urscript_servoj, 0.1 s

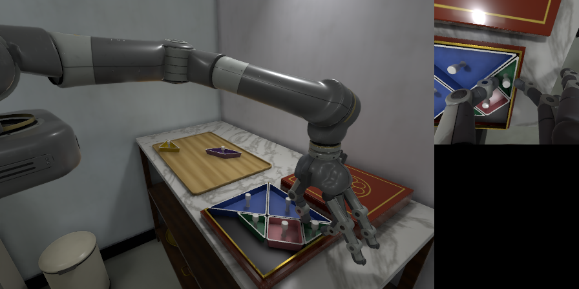R joints -7 91 -77 90 65 89 -9, 534 -374 861, 0 -3 -100, -17 -98 3, 29, tips 0 -27 176, 30 109 169, 0 25 178, -30 109 169. Torso joints 861. Camera 86 -511 1241, 64 67 -38, 70 -71 -5
servoj([-0.1236, 1.5961, -1.3402, 1.5668, 1.1320, 1.5592, -0.1604])
rq_move(207)
set_thumb([0.000, -0.027, 0.176])
set_index([0.030, 0.109, 0.169])
set_middle([0.000, 0.025, 0.178])
set_ring([-0.030, 0.109, 0.169])
set_torso([0.861])

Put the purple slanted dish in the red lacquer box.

servoj([-0.1242, 1.5953, -1.3404, 1.5677, 1.1320, 1.5589, -0.1604])
rq_move(203)
set_thumb([0.000, -0.028, 0.176])
set_index([0.030, 0.123, 0.159])
set_middle([0.000, 0.026, 0.178])
set_ring([-0.030, 0.122, 0.159])
